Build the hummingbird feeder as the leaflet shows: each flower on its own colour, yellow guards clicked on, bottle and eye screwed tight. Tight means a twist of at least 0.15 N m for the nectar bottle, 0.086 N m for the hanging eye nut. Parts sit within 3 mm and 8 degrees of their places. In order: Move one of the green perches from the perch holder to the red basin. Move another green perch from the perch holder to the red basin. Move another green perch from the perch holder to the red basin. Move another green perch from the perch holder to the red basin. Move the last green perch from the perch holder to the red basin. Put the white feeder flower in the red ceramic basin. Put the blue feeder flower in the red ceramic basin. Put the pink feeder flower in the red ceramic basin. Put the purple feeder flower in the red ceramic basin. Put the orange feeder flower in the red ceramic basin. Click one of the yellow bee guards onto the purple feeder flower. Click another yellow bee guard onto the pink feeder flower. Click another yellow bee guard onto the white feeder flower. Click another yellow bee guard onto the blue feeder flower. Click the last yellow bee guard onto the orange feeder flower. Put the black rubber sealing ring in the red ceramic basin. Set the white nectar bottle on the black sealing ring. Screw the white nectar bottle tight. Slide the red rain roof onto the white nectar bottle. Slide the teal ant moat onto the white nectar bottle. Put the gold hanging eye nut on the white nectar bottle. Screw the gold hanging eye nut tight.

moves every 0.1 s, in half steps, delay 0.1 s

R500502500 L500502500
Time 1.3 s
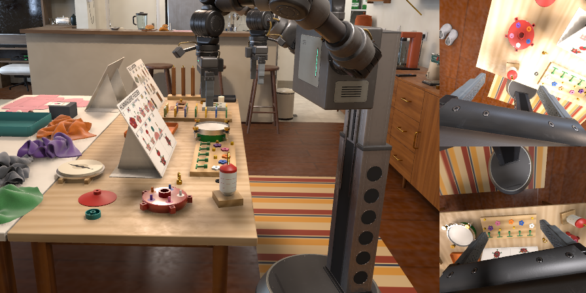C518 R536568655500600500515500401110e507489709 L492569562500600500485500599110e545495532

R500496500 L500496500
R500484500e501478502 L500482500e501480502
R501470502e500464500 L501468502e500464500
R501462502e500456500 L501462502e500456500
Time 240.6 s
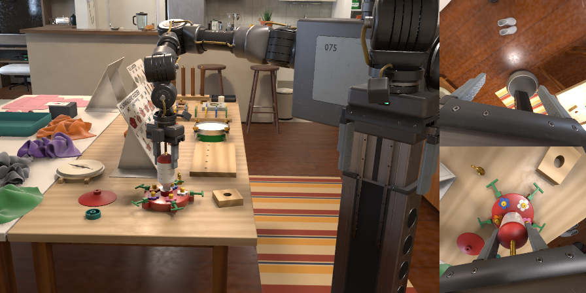C518 R462619563500600500572500431053e465527620 L561561396500600500431500572110e623486402

R503504501499612503500
R501502502498574501500
R501504502500530500514
R503502501500506500511
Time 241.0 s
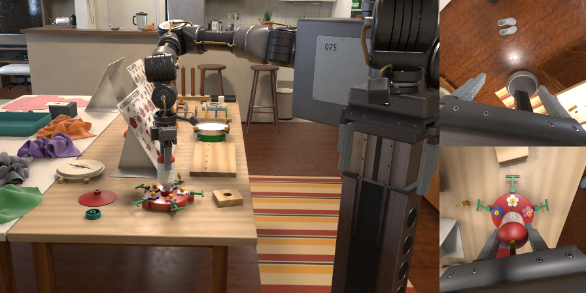C518 R462619563500600499528500404053e466528621 L561561396500600500431500572110e623487402

hold
hold
R501502502500492500500
R501500502501454502500
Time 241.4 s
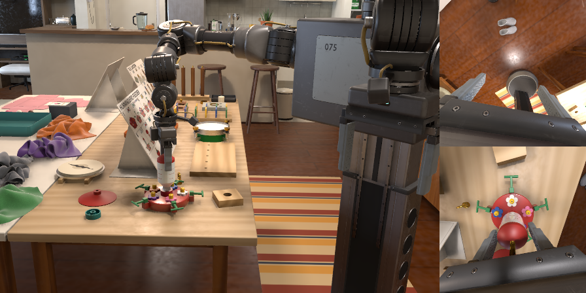C518 R462619563500600499529500404064e465528621 L561561396500600500431500572110e623487402

R501500502501412502500e493494483
R501500502500388500500
R501500502500384500500
R502500503500384500500e495496487
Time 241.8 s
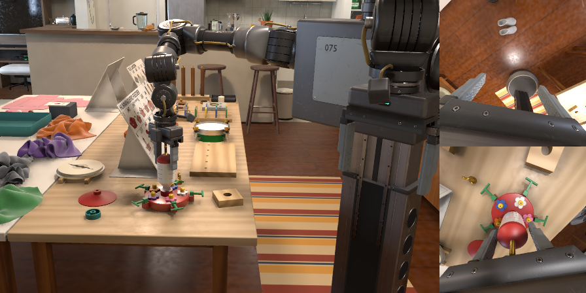C518 R461619563500600499584500445064e466528621 L561561396500600500431500572110e623487402

R504502503501382502500
R503500501501384502500
R503500501500382500500e493496483
R501500502500382500500
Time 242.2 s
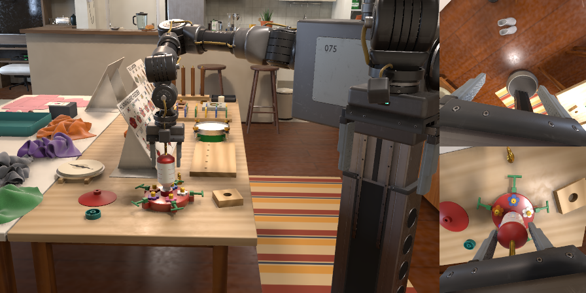C518 R462619563500600499597500525064e465527620 L561561396500600500431500572110e623487402

R501502502500384500500
R501502502501382502500e492496482
R501500502501382502500
R501500502500382500500
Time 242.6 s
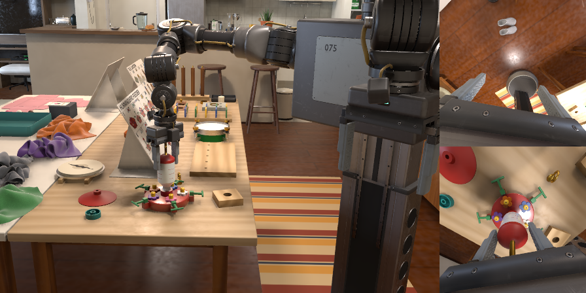C518 R461619563500600500556500583064e465527620 L561561396500600500431500572110e623487402

R503502501500382500500e493496483
R503502501500384500500
R501500502500384500500
R502500503500384500500
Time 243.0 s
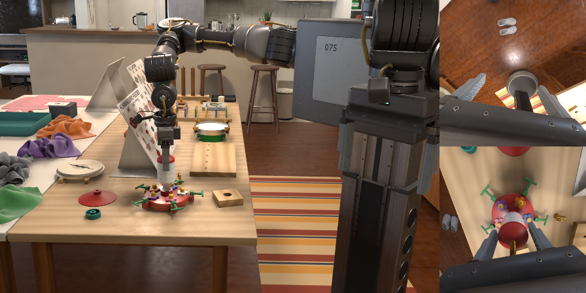C518 R462619563500600500467500595064e465526620 L561561396500600500431500572110e623487402

R501502502498382501500e495494487
R503502501498382501500
R501500502501384502500
R502500503501382502500
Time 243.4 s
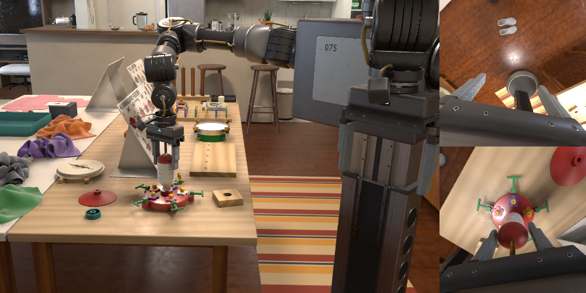C518 R461619563500600500408500540064e465526620 L561561396500600500431500572110e623487402

R503500501500390500460e493492483
R503502501500428500460
R501500502500472500460
R502502503500496500490
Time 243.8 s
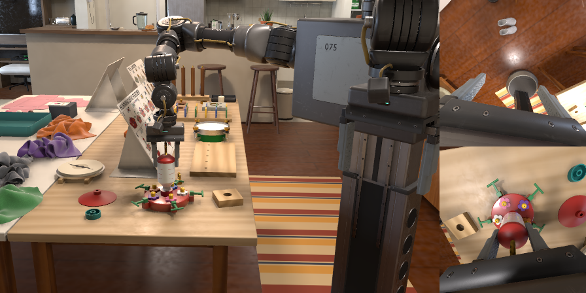C518 R462619563500600500401500488053e465525619 L561561396500600500431500572110e623487402

R502502503500500500490
R502502503500500500490
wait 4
R501504502500546500500
R501504502500592500500
R502506503500616500500
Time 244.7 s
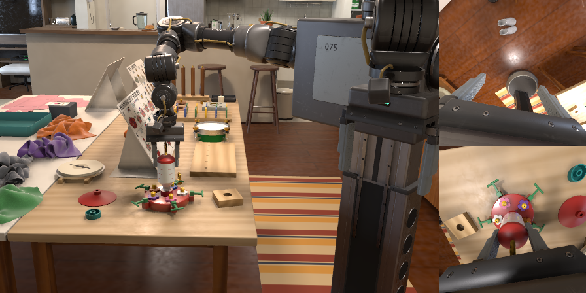C518 R461619563500600500400500508053e465526619 L561561396500600500431500572110e623487402

R502506503500618500500
R502506503500620500500e494500485
R504506503500618500500
R504506503500618500500
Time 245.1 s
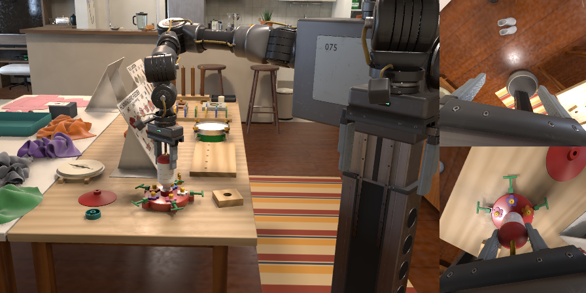C518 R461619563500600500438500579053e465526620 L561561396500600500431500572110e623487402

R504506503497620499500e496500489
R503506501497618499500
R503506501498618501500
R503506501498620501500
